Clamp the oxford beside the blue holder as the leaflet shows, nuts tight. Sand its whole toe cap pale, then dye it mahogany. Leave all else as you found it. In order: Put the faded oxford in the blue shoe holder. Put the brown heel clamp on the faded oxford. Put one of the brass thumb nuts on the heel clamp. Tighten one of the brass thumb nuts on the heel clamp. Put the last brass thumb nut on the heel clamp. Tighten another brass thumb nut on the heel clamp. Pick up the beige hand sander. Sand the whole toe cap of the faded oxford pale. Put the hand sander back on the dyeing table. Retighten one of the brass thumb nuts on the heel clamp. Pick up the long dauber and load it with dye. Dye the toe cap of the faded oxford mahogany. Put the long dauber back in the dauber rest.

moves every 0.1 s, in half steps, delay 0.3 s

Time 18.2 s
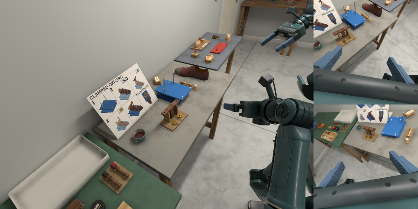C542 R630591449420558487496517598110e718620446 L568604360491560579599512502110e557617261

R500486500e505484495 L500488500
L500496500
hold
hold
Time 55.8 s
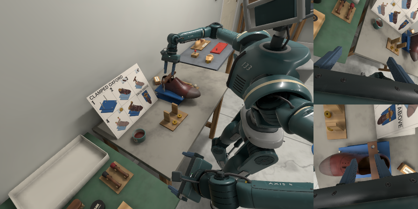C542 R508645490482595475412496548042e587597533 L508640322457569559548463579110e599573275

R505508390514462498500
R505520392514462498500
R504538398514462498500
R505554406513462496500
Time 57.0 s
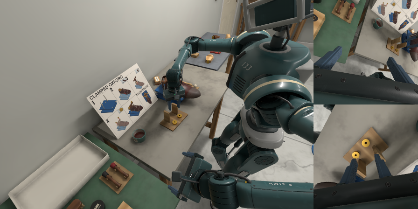C542 R511666428499600499406498467042e545602495 L508640322457569558548463579110e599573275

hold
hold
R500516500
R500532502
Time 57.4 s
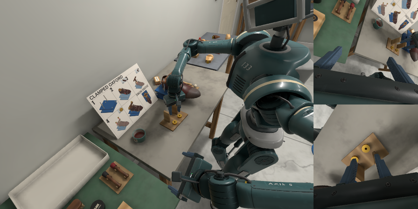C542 R512669424499600501407500462042e543603491 L508640322457569559548463579110e599573275

R500550502
R498562500
R498564500498502500500
R500562502
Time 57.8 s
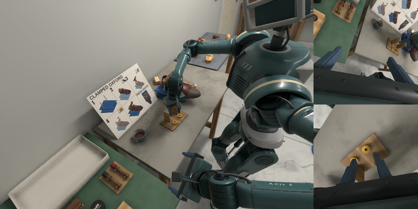C542 R512673425499600501407500462042e543605491 L508640322457569559548463579110e599573275

R500548502
R500536500
R498526500
R500520498
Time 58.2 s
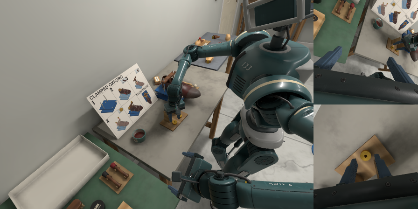C542 R511686425500600500407500463042e544612490 L508640322457569559548463579110e599573275

hold
R500502500
R500500502500500502460
R500500502500500502460
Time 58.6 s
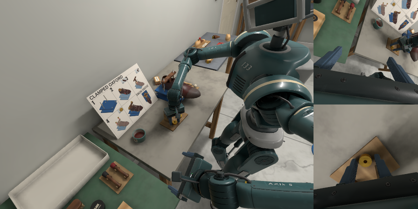C542 R511693425500600500407500463042e545616488 L508640322457569559548463579110e599573275

R500500500502500500460
hold
hold
hold
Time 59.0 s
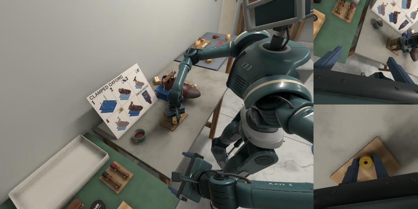C542 R512693425499600500407499463031e545616489 L508640322457569559548463579110e599573275

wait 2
R500482500
R500462500
R500440500e495464509
R500426500e494454511
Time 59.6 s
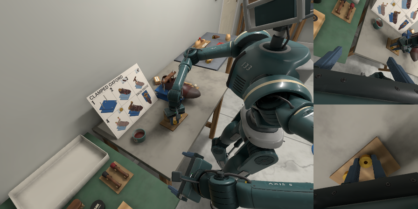C542 R512693425499600501407499463028e545615488 L508640322457569559548463579110e599573275

R500418502
R499418510500494498500
R491430533500482500500
R484446558500468500500
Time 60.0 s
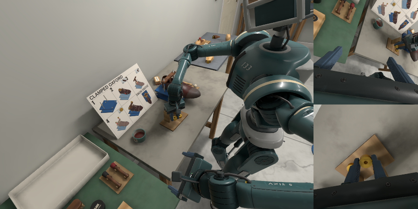C542 R511679425499600500407499463028e544606491 L508640322457569559548463579110e599574275

R479458580500456500500
R477464592500450498500
R476464598500446498500
R474464599500444500500
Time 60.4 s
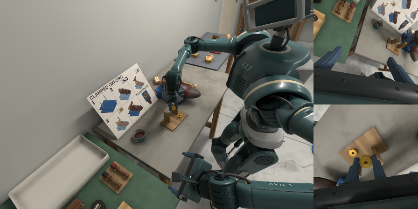C542 R510666432499600500413499451028e546600497 L508640322457569559548463579110e599574275

R474464601502444500500
R474466599502444500500
R474464599500444500500
R474464599500444500500
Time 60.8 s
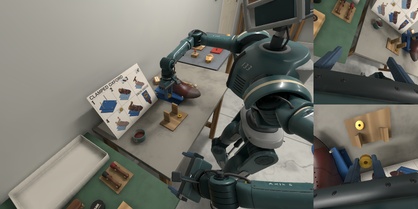C542 R504658452499600499439499421028e554596509 L508640322457569559548463579110e599574275

R475468591502448500500
R478472582502452500500
R483480564502462500500
R487492549502472500500
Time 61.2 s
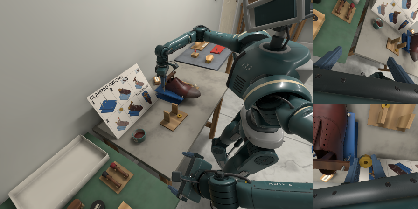C542 R499650474500600499475499403028e561593517 L508640322457569559548463579110e599574275

R492508527500484500500
R497518510
R500512500
hold
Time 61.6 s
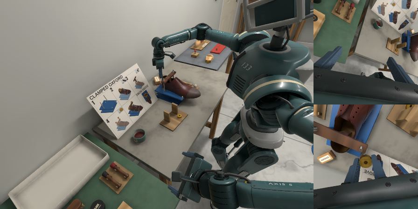C542 R495646489500600500504500400028e564592519 L508640322457569559548463579110e599574275

hold
R500500500
hold
R508502501500494500500
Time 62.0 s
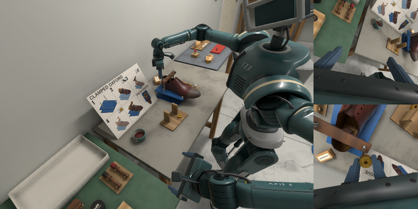C542 R495648490500600500507500400028e564593519 L508640322457569559548463579110e599574275

R514506500500488500500
R520508501500484500500
R522508501500482500500
R518508501500486500500
R508508499
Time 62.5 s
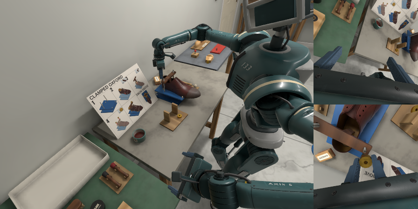C542 R496649490500600500511500401028e565593520 L508640322457569559548463579110e599574275

R502510500500498498500
R500512500
R500512500e502496500
R500514500
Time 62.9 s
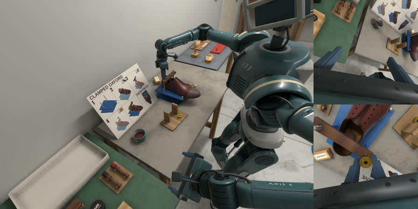C542 R499651490500600500520500402028e567594522 L508640322457569559548463579110e599574275

R500512500
R500512500
R500506500
hold
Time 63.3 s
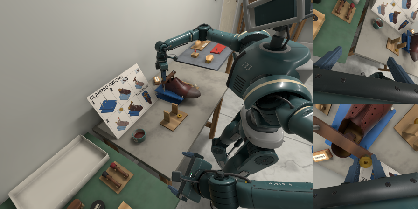C542 R500653490500600500521500402028e567594522 L508640322457569559548463579110e599573275

hold
R500502500502548502500
R500502500502598500500
R500502500500616500500
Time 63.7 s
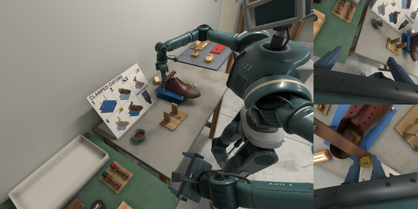C542 R499655490500600500521500402028e567595522 L508640322457569559548463579110e599573275

R500502500500618500500
R500502500500620500500
R500502500500618500500
R500502500500618500500e498496502
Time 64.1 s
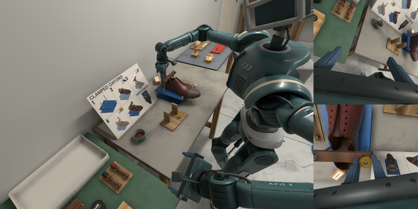C542 R499655490500600500445500417028e567595522 L508640322457569559548463579110e599573275

R498502500500618500500
R498502500500618500500
R498502500500618500500
R500502500500618500500
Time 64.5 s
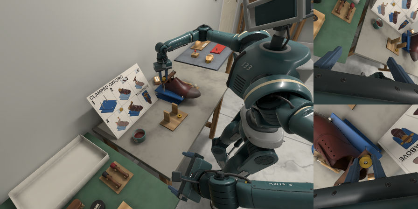C542 R499655490500600500402500480028e567595522 L508640322457569559548463579110e599573275

R500502500500618500500e500494500 Le502500500
R500502502500620500500
R498502502500620500500
R498502502500620500500
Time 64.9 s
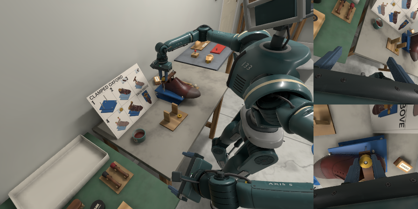C542 R500655490500600500422500563028e567595522 L508640322457569559548463579110e599573275

R500502502500618500500
R500502502500618500500
R500502502500618500500
R500502502500620500500e500494500 Le500502500
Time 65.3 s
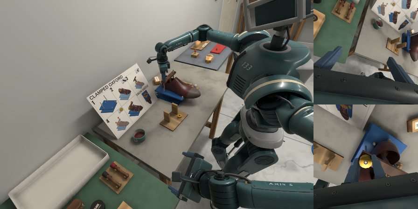C542 R500655490500600500500500600028e567595522 L508640322457569559548463579110e599573275

R500502502500620500500
R500502502500618500500
R500502502500618500500
R500502502500620500500
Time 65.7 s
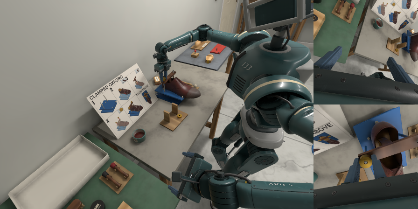C542 R499655490500600500577500564028e567594522 L508640322457569559548463579110e599573275

R500502502500620500500
R500502500500618500500
R500502500500612500500e498494498
R500502500500570500500
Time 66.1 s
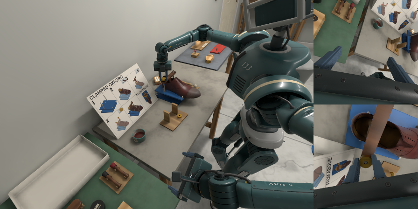C542 R499655490500600500598500481028e567595522 L508640322457569559548463579110e599573275

R500502500500524500512
hold
R500502500
R500500500
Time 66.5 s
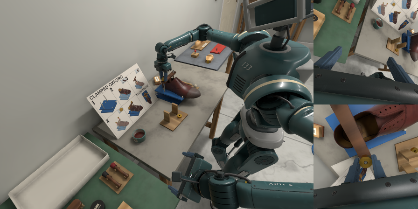C542 R500655490500600500567500426030e567594522 L508640322457569559548463579110e599573275

R500500500500492500500
R500500500500452500500
R500500500500406500500
R500500500500384500500
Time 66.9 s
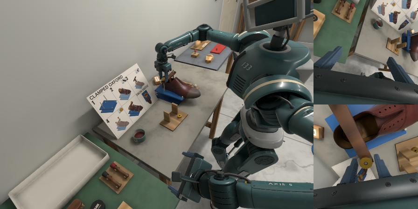C542 R500655490500600500569500427040e567594522 L508640322457569559548463579110e599573275

R498500500500382500500
R498500500500382500500
R500500500500382500500
R500500500500382500500e502496502
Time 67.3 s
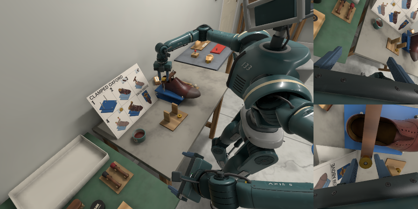C542 R500656490500600500599500485040e567595522 L508640322457569559548463579110e599573275

R500500500500382500500
R500500500500380500500
R500500500500382500500
R500500500500382500500
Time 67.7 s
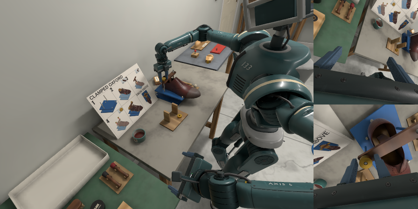C542 R499655490500600500574500567040e567595522 L508639322458569559548463579110e599573275

R500500500500382500500
R500500500500382500500e500496502
R500500500500380500500
R500500500500382500500
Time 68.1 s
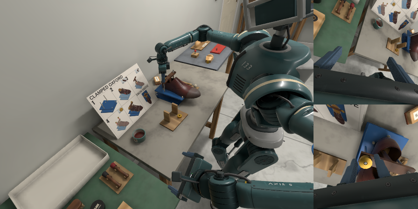C542 R499655490500600501495499600040e567595522 L508640322457569559548463579110e599573275

R500500500500382500500
R500500500500382500500
R502500500500382500500
R502500500500380500500e500496502
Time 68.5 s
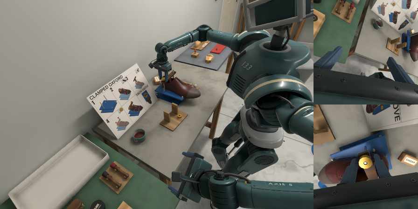C542 R499655490500600501419499559040e567595522 L508640322457569559548463579110e599573275

R500500500500380500500
R498500500500382500500
R500500500500382500500
R500500500500380500500
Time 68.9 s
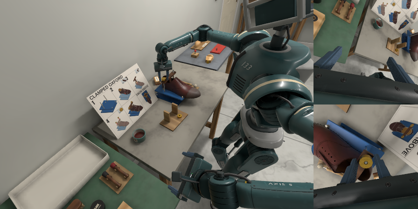C542 R500655490499600500407500464040e567595522 L508640322457569559548463579110e599573275

R500500500500380500500
R500500500502382500500
R500500500502390500500e496494499
R500500500500432498500
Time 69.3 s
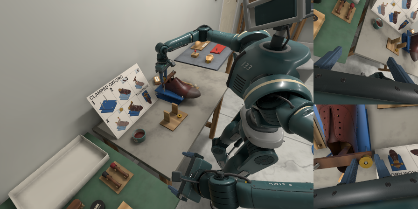C542 R499655490500600500458500409040e567595522 L508640322457569559548463579110e599573275

R500498500500476500500
R500500500500496500500
hold
hold
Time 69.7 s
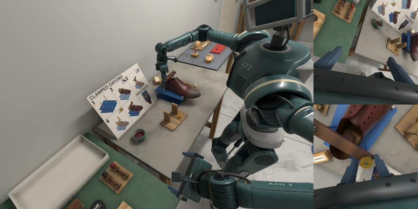C542 R499655490500600500520500402040e567595522 L508640322457569559548463579110e599573275

R500500500500500500460
hold
hold
hold
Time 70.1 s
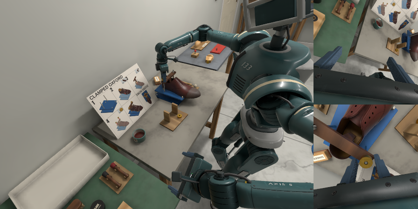C542 R499655490500600500521500402035e567595522 L508640322457569559548463579110e599573275

R500500500500508500500
R500500500500550500500
R500500500500594500500
R500500500500614500500
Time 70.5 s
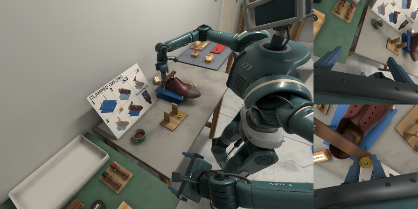C542 R499655490500600500519500402028e567595522 L508640322457569559548463579110e599573275

R500500500500618500500
R500500500500618500500e498496500
R500500500500618500500
R500500500500618500500
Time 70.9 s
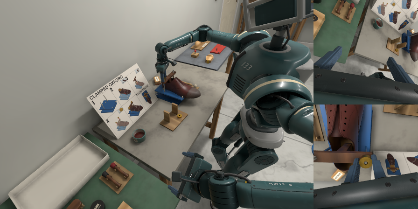C542 R499655490500600500454500411028e567595522 L508640322457569559548463579110e599573275

R500500500500620500500
R500500500500618500500
R500500500500618500500e500496502
R500500500500620500500
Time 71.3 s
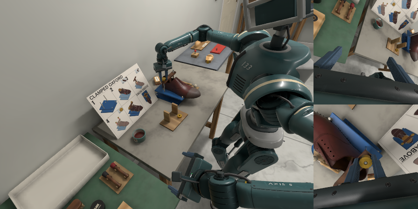C542 R499655490500600500400500490028e567595522 L508640322457569559548463579110e599573275

R500500500500620500500
R500500500500618500500
R500500500500618500500
R500500500500620500500e500496502
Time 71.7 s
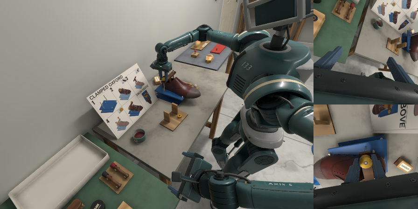C542 R500655490500600500422500563028e567595522 L508640322457569559548463579110e599573275

R500500500500620500500
R500500500500618500500
R500500500500616500500
R500500500500618500500
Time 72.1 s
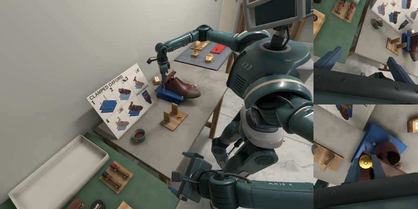C542 R500656490500600500511500599028e567595522 L508640322457569559548463579110e599573275

R500500500500620500500e498496500
R500500500500620500500
R500500500500618500500
R500500500500620500500
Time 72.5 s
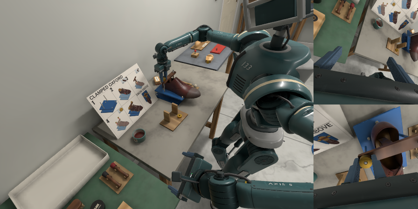C542 R500656490500600500577500564028e567595522 L508640322457569559548463579110e599573275

R500500500500618500500e500496500 Le500500502
R500500500500618500500
R500500500500610500500
R500500500500570500500
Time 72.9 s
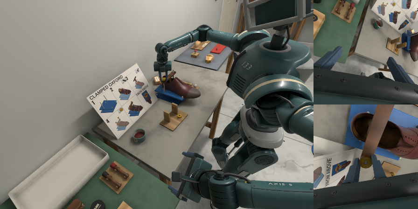C542 R499656490500600500598500481028e567595522 L508640322457569559548463579110e599573275

R500500500500526500512
hold
hold
hold
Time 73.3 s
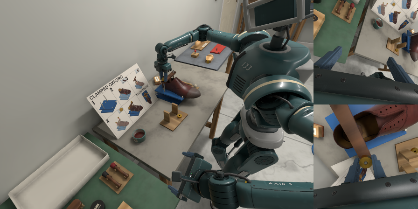C542 R499656490500600500567500426028e567595522 L508640322458569559548463579110e599573275

R500500500500492500500
R500500500500450500500
R500500500500406500500
R500500502500386500500
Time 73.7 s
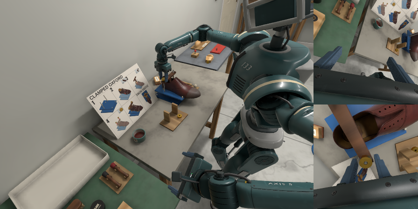C542 R499656490500600500567500426040e567595522 L508640322457569559548463579110e599573275

R500500502500382500500e500498500
R500500500500382500500
R500500498500382500500
R500502500500380500500
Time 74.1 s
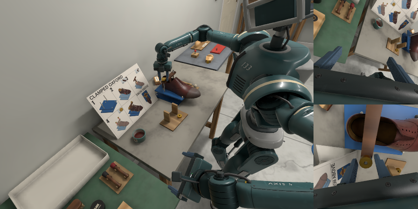C542 R499656490500600500600500496040e567595522 L508640322458569559548463579110e599573275

R500500500500382500500
R500500500500382500500e500496502
R500500500500380500500
R500500500500380500500
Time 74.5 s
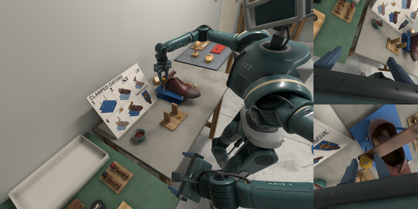C542 R499656490500600500574500567040e567595522 L508640322458569559548463579110e599573275

R500500500500380500500
R500500500500384500500
R500500500500382500500
R500500500500382500500e500496502
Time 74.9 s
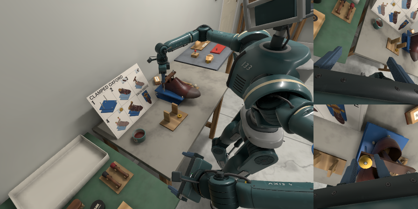C542 R499656490500600500495500600040e567595522 L508640322457569559548463579110e599573275

R500500500500382500500
R500500500500382500500
R500500500500382500500
R500500500500382500500
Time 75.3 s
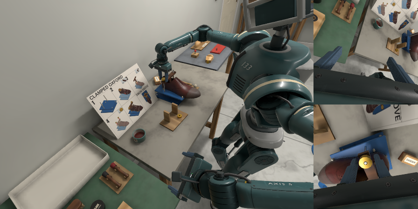C542 R499656490500600501419500559040e567595522 L508640322457569559548463579110e599573275

R500500500500382500500
R500500500500382500500e498496500
R500500500500382500500
R500500500500382500500
